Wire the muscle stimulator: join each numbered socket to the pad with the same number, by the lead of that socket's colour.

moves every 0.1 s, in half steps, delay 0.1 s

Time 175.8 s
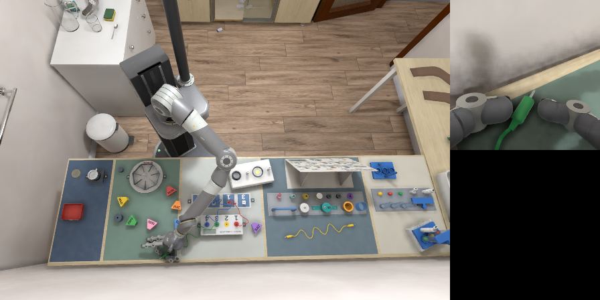C571 R430875223448553434417483553023t500476657i530625657m500522660r470625657e516791340

Rm500495500
Rt500504500m500495500
Rt500504500m500495500
Rm500495500
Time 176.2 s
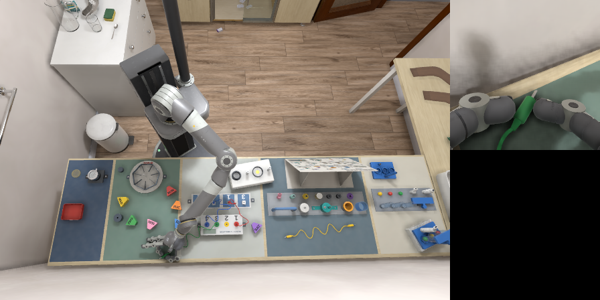C571 R430875222448553434417484553015t500479658i530625657m500517660r470625657e516791340

R496506502t500504500m500495500
Rt500504500m500495500
Rt500504500m500495500
Rt500505500m500495500
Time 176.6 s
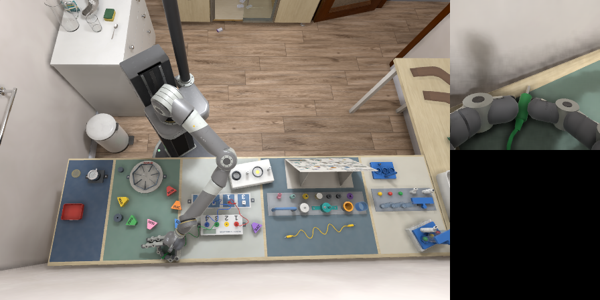C571 R430875222448553434417484553006t500482658i530625657m500511661r470625657e516791340

Rt500503498i500499501m500494497
Rt500509494i500494505m500484489r500496503
Rt500515489i500493506m500475480r500493506
R499504502502500501500t500517488i500492506m500472478r500493506
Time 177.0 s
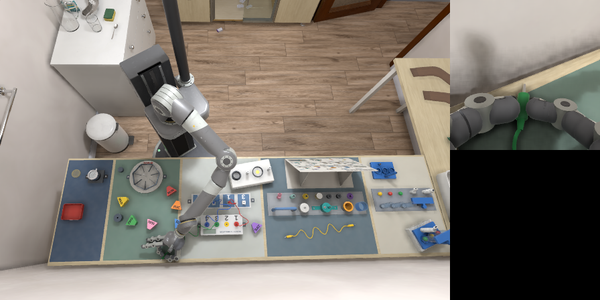C571 R430875222447553434417483553005t500483658i530620661m500511661r470621660e515791339

R498494503t500519488i500492506m500470478r500492506
R498480503i500492506r500492506
R500460500t500517489i500492505m500472479r500492506
R501452498t500514491i500492505m500476483r500492505
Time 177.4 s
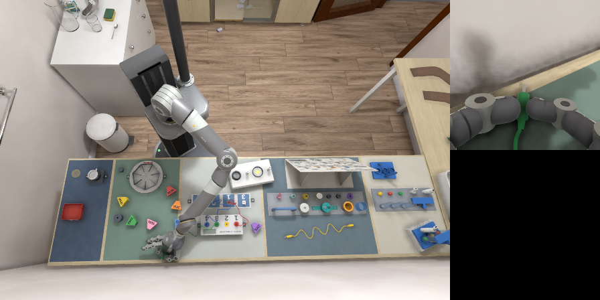C571 R430871223447554434417483552005t500483658i530610668m500511661r470612667e517788340

R500468500t500511494i500492505m500481488r500492505
Rt500509495i500492505m500484490r500492505
Ri500492505r500492505
Ri500494503r500494503
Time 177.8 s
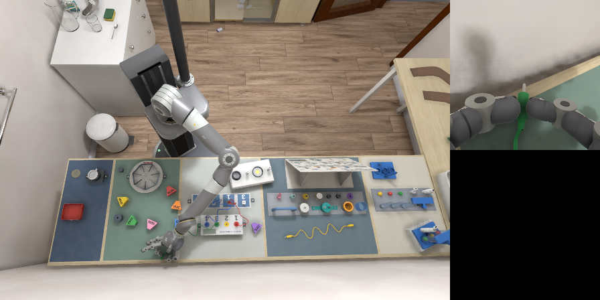C571 R430867223447554434417483552005t500483658i530601674m500511662r470602673e518786340

Rr500498501
hold
Ri500498500m500484489r500499500
R500494500
R502470504501496498500
R506446509504492498500i500499500r500497501
